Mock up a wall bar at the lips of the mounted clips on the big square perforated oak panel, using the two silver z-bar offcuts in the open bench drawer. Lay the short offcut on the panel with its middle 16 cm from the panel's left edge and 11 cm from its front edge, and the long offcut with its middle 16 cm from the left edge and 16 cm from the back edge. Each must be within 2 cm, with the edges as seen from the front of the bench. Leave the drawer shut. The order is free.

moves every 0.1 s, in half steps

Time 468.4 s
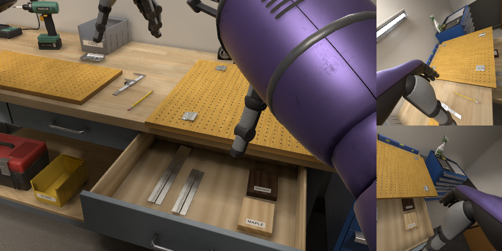C532 R553591387500600500589500545168t526482716i537682718m507683719r478684713l451681680e543548254 L457580518499600500411499455168t526519716i537317718m507317719r478316713l451319680e330560555

R497498499 L497498499
Li499500500m500503500
L497498499i497500500m500534497r500518502l500504502
Li493500500m501575473r501572489l503539511
Li492500499m503595433r503603448l510593493
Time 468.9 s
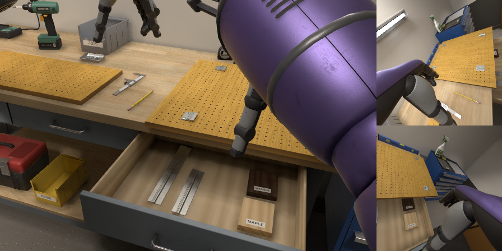C532 R553591387500600500589500545168t526482716i537682718m507683719r478684713l451681680e543548254 L457580518499600500411499455146t526519716i532318718m508375705r478365710l453344689e330560555

Li493500499m503569425r504588407l513606444
R497498499 Lm503530447r503541418l507566419
Lr502508456l503519434
Lm501502489l500499477
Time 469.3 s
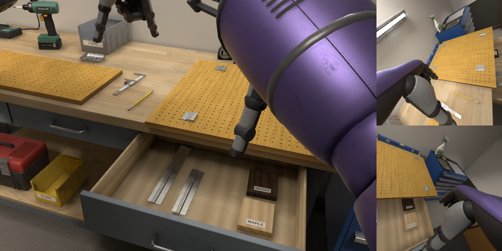C532 R553591387500600500589500545168t526482716i537682718m507683719r478684713l451681680e543548254 L457580518499600500411499454119t526519716i527323719m511424638r482430619l462432613e330560555

Lm500500492r501500497l501500497
Lr500499498l501500497
Ll501499495
Ll501500497
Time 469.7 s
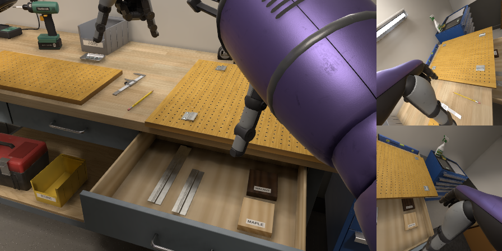C532 R553591387500600500589500545168t526482716i537682718m507683719r478684713l451681680e543548254 L457580518499600500411499455119t526519716i527323719m511424630r483430616l463432606e330560555

Ll500500498
Lt500498501i500503501l500500499
L500502489500502500500t500490501i500511500
L506510476500506500500t500488501i500511500
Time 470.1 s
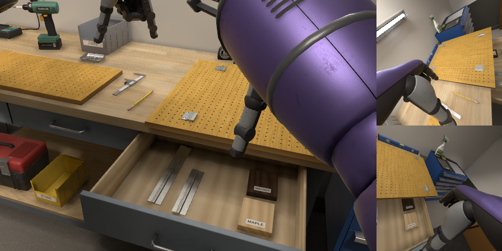C532 R553591387500600500589500545168t526482716i537682718m507683719r478684713l451681680e543548254 L458580517499600500410499456110t526514717i527332720m511424630r483429615l462432605e330560555

L514522457500510500500t500487501i500509499
L521532439500516500500i500510500
L526540425500520500500i500512500
L529542415500522500500t500496498i500512500
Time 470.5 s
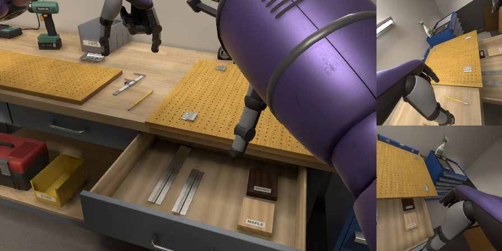C532 R553591387500600500589500545168t526482716i537682718m507683719r478684713l451681680e543548254 L463588503499600500405499467092t527503718i527345720m511424630r483429615l462432605e338565555

L528546413500522500500t500490500i500511500
L530546413499522498500t500488500i500512500
L530546413497522499500t499488500i499512500
L530544413497522499500t500489500i500511500
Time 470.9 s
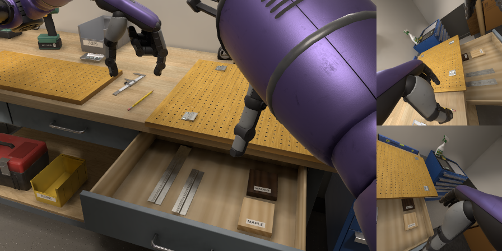C532 R553591387500600500589500545168t526482716i537682718m507683719r478684713l451681680e543548254 L470599484498600501401498484071t526489718i526360720m511424630r483429615l462432605e353574552

L530544411497522499500t500489500i500512499
L530546411497522497500t500489500i500512492
L530546413497522497500t500490500i501512486e556546473
L530546413497522499500t500489500i502511480e556542473
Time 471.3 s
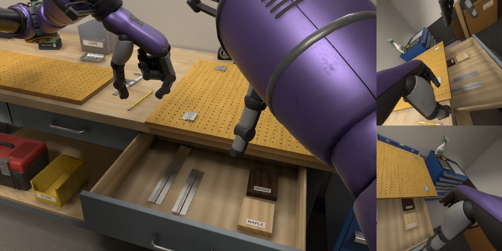C532 R553591387500600500589500545168t526482716i537682718m507683719r478684713l451681680e543548254 L476610464497600502400497501050t526476718i527376708m511424630r483429615l462432605e368583547

L530544413497522497500t500489499i501504491
L530546413497522497500t500489494i501503493
L529548415497522497500t500489488
L530550417497522497500t501490484
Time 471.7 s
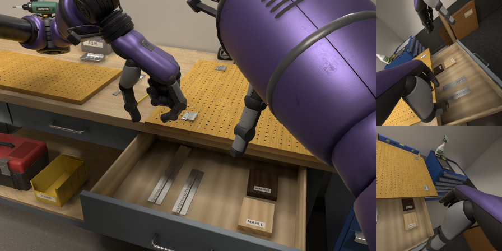C532 R553591387500600500589500545168t526482716i537682718m507683719r478684713l451681680e543548254 L483621445496600502402496518032t527461710i529381698m511424630r483429615l462432605e381591539

L525560423497518497500t501490487i500502499
L523574434497516497500t502488499i501508497m500500497r500500497l501499497
L518586451496512495500t500502501i500500499m500500499r500500501l501500500
L514594467496508495500t501502494i500498500m500500501r500500501
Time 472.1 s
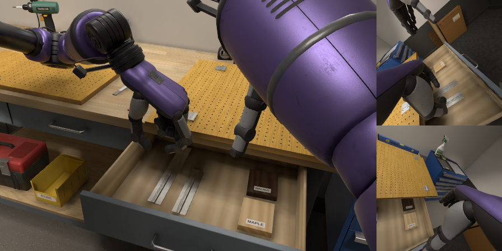C532 R553591387500600500589500545168t526482716i537682718m507683719r478684713l451681680e543548254 L488638432496600502405495530023t528454703i529384697m511424628r483430615l463432604e388601531

L507598483496506495500t500505496m500500502
L502602495t501499495e452546492
L499598503t500499498e449540495
L498592505e453538494
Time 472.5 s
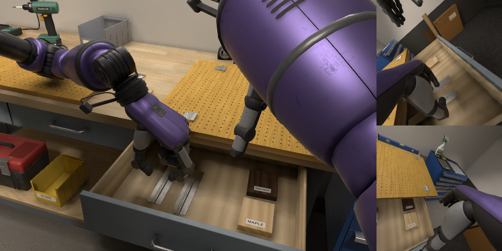C532 R553591387500600500589500545168t526482716i537682718m507683719r478684713l451681680e543548254 L490660430496600501405496532026t529455696i529381697m511424630r483430616l463432605e381611529

L498570505
L495554504
L498484501499500498500
hold
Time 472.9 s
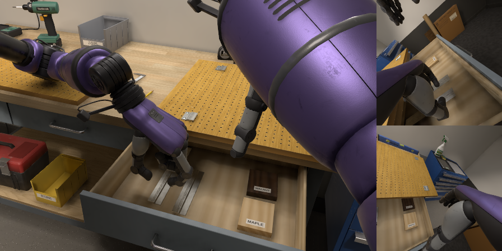C532 R553591386500600500589500545168t526481716i537682718m507683719r478684713l451681680e543548254 L489661430498600502405498532026t529455696i529381697m511424630r483430616l463432605e378612529

L507502508499500503500
hold
L513510512498500507500
L497498503499500498500e508490504
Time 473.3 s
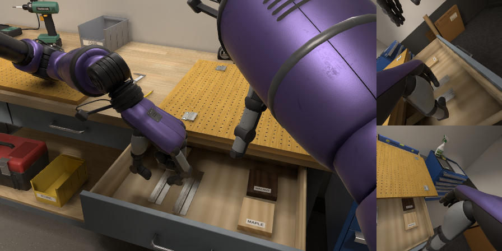C532 R553591386500600500589500545168t526481716i537682718m507683719r478684713l451681680e543548254 L489661430499600502405498532026t529455696i529381697m511424630r483429616l463432605e378612529

L496498501499500498500
hold
R496496506 Le508492504
Le513474512
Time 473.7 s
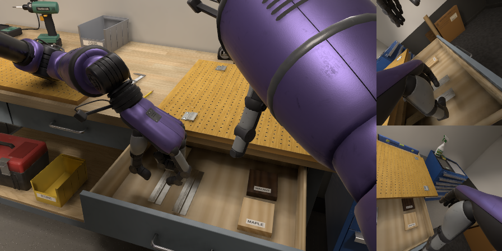C532 R553591387500600500589500545168t526481716i537682718m507683719r478684713l451681680e543549254 L488661430500600502405499532026t529455696i529381697m511424630r483429616l463432605e378612529

Le516456520
Le518450521
Le518452521
Le516454520
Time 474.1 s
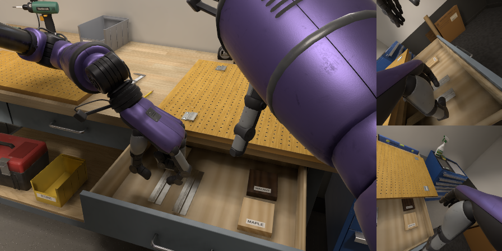C532 R553591387500600500589500545168t526481716i537682718m507683719r478684713l451681680e543548254 L488661430500600503405499531026t529455696i529381697m511424630r483429616l463432605e381602534

Le515454518
L499498496e517454517
Le518454515
Le517456513
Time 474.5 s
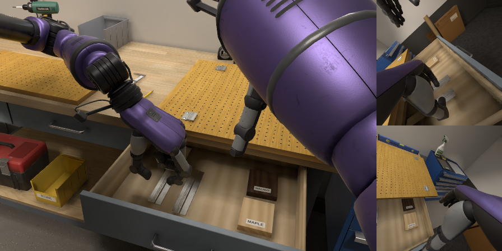C532 R553591387500600500589500545168t526481716i537682718m507683719r478684713l451681680e543548254 L488661430500600502405499531026t529455696i529381697m511424630r483429616l463432605e384592538

Le516456514
Le517456511
Le519452510
Le520454508
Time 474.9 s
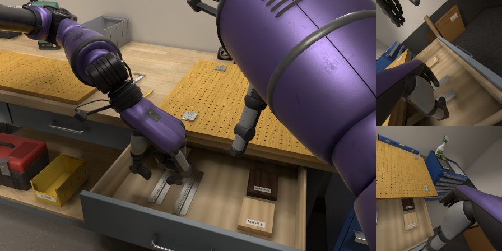C532 R553591387500600500589500545168t526481716i537682718m507683719r478684713l451681680e543548254 L489661430500600502405500531026t529455696i529381697m511424630r483429616l463432605e387582541

hold
Le509488501
hold
hold
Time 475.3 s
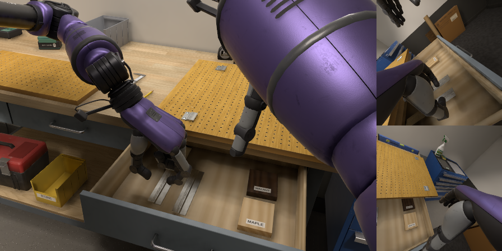C532 R553591387500600500589500545168t526481716i537682718m507683719r478684713l451681680e543548254 L488661430500600502405499531026t529455696i529381697m511424630r483429616l463432605e389578542

hold
L501510502499500503500
L503524503
L504534505499500503500
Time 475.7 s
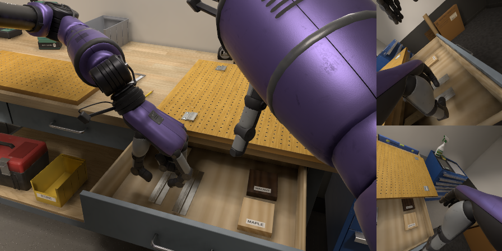C532 R553591387500600500589500545168t526481716i537682718m507683719r478684713l451681680e543548254 L489664431498600501405498531026t529455696i529381697m511424630r483429616l463432605e389578541

L501536504499498503500
L501530502
L497524499
L497518499
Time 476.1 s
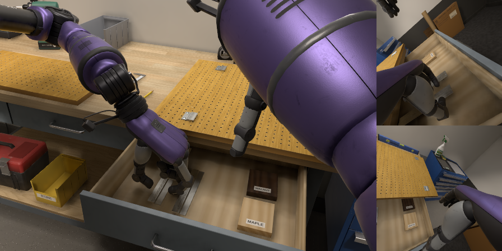C532 R553591387500600500589500545168t526481716i537682718m507683719r478684713l451681680e543548254 L489671431497600501405497531026t529455696i529381697m511424630r483429616l463432605e388582540

L497518499499500498500
L497518499
L497518499
L497510499
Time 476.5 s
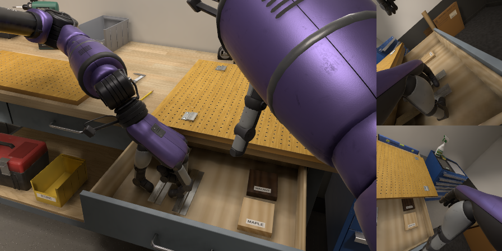C532 R553591387500600500589500545168t526481716i537682718m507683719r478684713l451681680e543548254 L490674431497600500405497531025t529455696i529382696m511424630r483429616l463432605e387585540

hold
Li499499502
hold
hold
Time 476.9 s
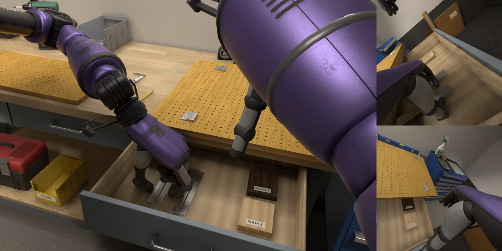C532 R553591387500600500589500545168t526481716i537682718m507683719r478684713l451681680e543548254 L490674431498600500405498531026t529455696i529382697m511424630r483429616l463432605e387585540

L496502499i499499502
Lt501496500i500503502
L497502499t501489500i501511501
Li501512500
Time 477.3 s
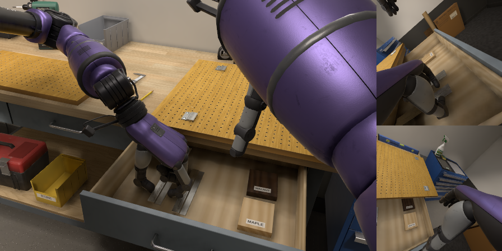C532 R553591387500600500589500545168t526481716i537682718m507683719r478684713l451681680e543548254 L490674431498600500405498531016t529448696i529387698m511424630r483429616l463432605e387585540

Lt500488500i502513500
Lt500502499i500501499
L496504499t500498498i501504498m500500497r500500497l500499497
L495504498i501504496m500500495r500500495l501500495
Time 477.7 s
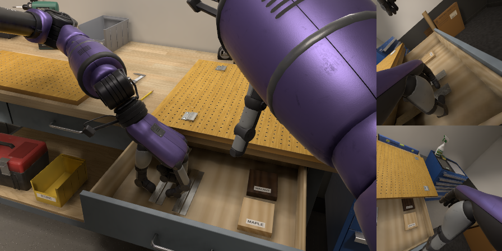C532 R553591387500600500589500545168t526481716i537682718m507683719r478684713l451681680e543548254 L490674431498600500405498531014t530448696i530390698m511424628r483429614l463431603e387585540

L493496488t500494498i501506498m500501494r500500495l501499495e514494497
L489492476t500493498i501507498m500500494r500500495l501499496
L484492457m500500494r500499495l500499496
L479496442t501492498i501508497m500500495r500499495l500499496
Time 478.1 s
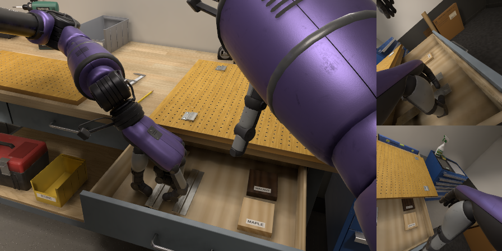C532 R553591387500600500589500545168t526481716i537682718m507683719r478684713l451681680e543548254 L487673425497600500405497530014t530448696i530390698m511424620r483429607l463430597e389585538

L477498432502502499500m500499495r499499496l500499496
L478498433t501491497i501509496m500499496r499499496l500499496
L481500447
L488502466t500493498i501507497m500499498r500499498l500499498e524506485
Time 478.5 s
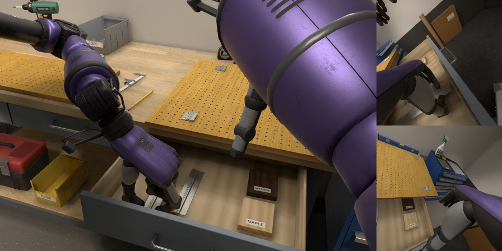C532 R553591387500600500589500545168t526481716i537682718m507683719r478684713l451681680e543548254 L483673413498600501405498531014t530447696i530390698m511423616r483428603l462429593e397592532

L492502484t500497499i501503499m500500501r500500501l500500501
Lt500501500i500499500r500501502
Lt500502500i500498500m500501502l501501502
Lt499504500i499496500r500500501
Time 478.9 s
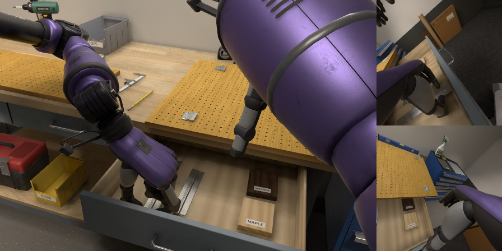C532 R553591387500600500589500545168t526481716i537682718m507683719r478684713l451681680e543548254 L483673411498600501405497531016t530449696i530389698m511424617r483429605l462429594e398592531

Lt499505500i499495500
Lt499506500i499493500m500500506r500501503l500500503
Lm500500509r500501508l500501503
Lm500500510
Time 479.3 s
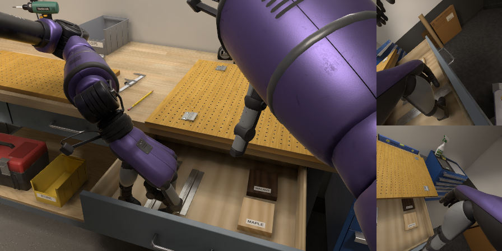C532 R553591387500600500589500545168t526481716i537682718m507683719r478684713l451681680e543548254 L483673411498600501405497531026t529455696i529382698m511424624r483430610l462430597e398591531

L499492504m500500507r500499506l501500503
L503484514r500500503l501500503
L508486535r500500503l501500503
L513496555l500500503
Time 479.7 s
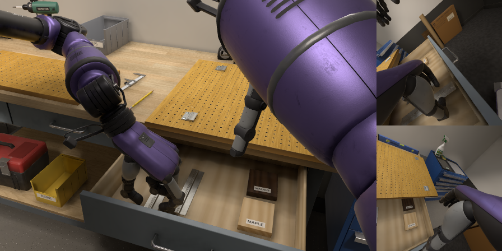C532 R553591387500600500589500545168t526481716i537682718m507683719r478684713l451681680e543548254 L484671417498600501405497531026t529455696i529381698m511424629r483430615l462430601e396589533

L515502565m500500501l500500503
L512502557
L508508535l501501502
L503514514e496498501
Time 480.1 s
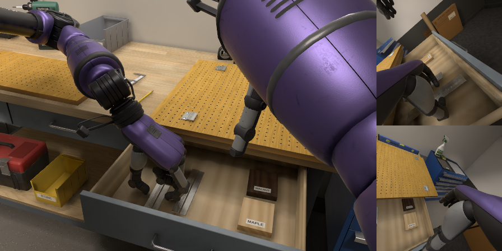C532 R553591387500600500589500545168t526481716i537682718m507683719r478684713l451681680e543548254 L487673427497600500405497532026t529455696i529381698m511424630r483430616l462431604e389585539

L498512501l501501501
L497502499
hold
hold
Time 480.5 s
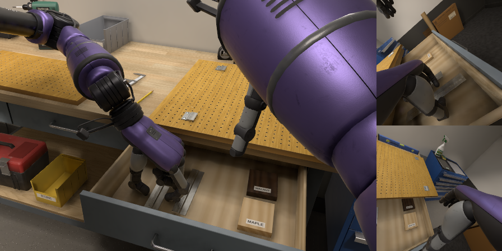C532 R553591387500600500589500545168t526481716i537682718m507683719r478684713l451681680e543548254 L487674427498600500405498531026t529455696i529381698m511424630r483430616l463432604e388585539

Lt500496500i500504500
Lt500488500i501512500
hold
Lt500489500i501512500
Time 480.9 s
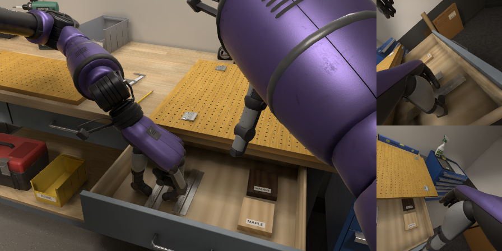C532 R553591387500600500589500545168t526481716i537682718m507683719r478684713l451681680e543548254 L487674427498600501405498531014t529447696i530389698m511424630r483430616l463432604e388585539

Lt500502499i500501499
Lt501498498i501504498m500499498r500499498l500500498
Lt501493496i502508495m500501494r500500495l501500495
Lt501490497i502510496m500501494r500500495l501499495
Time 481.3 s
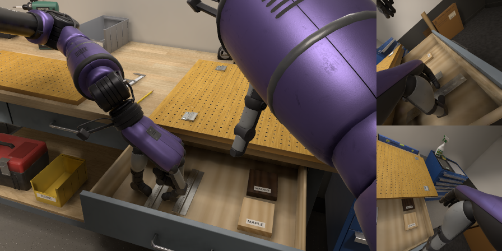C532 R553591387500600500589500545168t526481716i537682718m507683719r478684713l451681680e543548254 L487674427498600500405498531014t530448696i530390698m511424626r483430612l463431601e388585539

Lm500500494r500500495l501499496
L497492499t501489497i502511496m500500494r500500495l501499496
L497484499m500500494r500499495l501499496
L499476498m500500495r499499495l501499496
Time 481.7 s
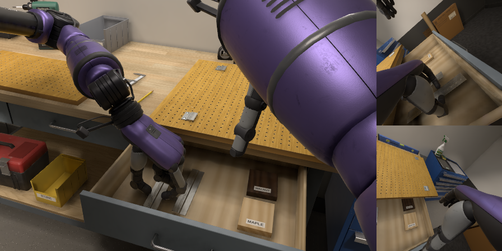C532 R553591387500600500589500545168t526481716i537682718m507683719r478684713l451681680e543548254 L487672427498600500405498531014t530447696i531390698m511425618r483430606l463430596e388585539

L499470498m500500495r499499495l500499496
L500468500m500500495r499499495l500499496
L497472499m500499495r500499495l500499496
L497484499
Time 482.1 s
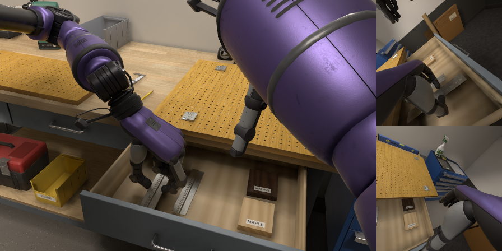C532 R553591387500600500589500545168t526481716i537682718m507683719r478684713l451681680e543548254 L487666427498600500405498531014t530447696i531390698m511424612r483429600l462428591e389582540

Lt500489496m500498498r500498498l500498498
Lm500497498r499497498
hold
hold
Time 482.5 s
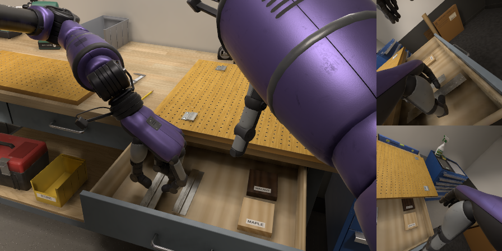C532 R553591387500600500589500545168t526481716i537682718m507683719r478684713l451681680e543548254 L487666427497600501405497531015t530447696i531390698m511421610r482426598l462426589e389582540

Lr499498499
L497498497
L497496497
hold
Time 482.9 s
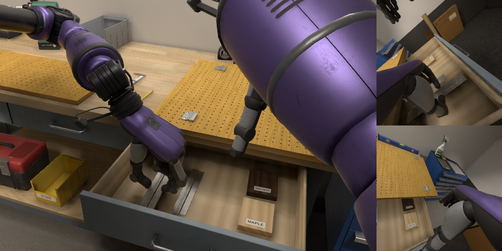C532 R553591387500600500589500545168t526481716i537682718m507683719r478684713l451681680e543548254 L487666427498600500405498531016t530447696i531390698m511421610r482425598l461426589e389582540

hold
hold
L503486503496502501500
L507470508492504503500
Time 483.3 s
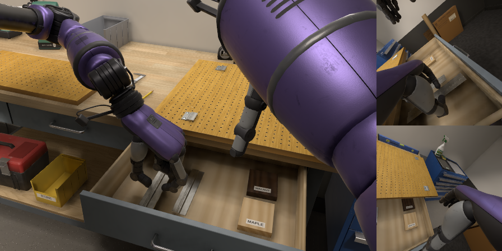C532 R553591387500600500589500545168t526481716i537682718m507683719r478684713l451681680e543548254 L487665427497600499405497532016t530447696i531390698m511421610r482425598l461426589e389581540

L515446512485504505500e492458518
L515432505476504509500e490454519
L511426490470502511500e490466514
L504428469468500512500e498482505
